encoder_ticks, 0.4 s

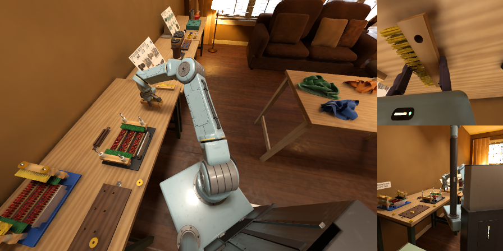R joints 18 62 50 78 -70 74 -26, 673 85 856, 1 0 -100, -71 71 -1, 56. Torso joints 487. Camera 4 150 1465, 52 -28 -81, -47 -88 0
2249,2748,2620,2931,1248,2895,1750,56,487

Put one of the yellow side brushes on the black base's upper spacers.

2246,2644,2676,3063,1276,2906,1838,47,489
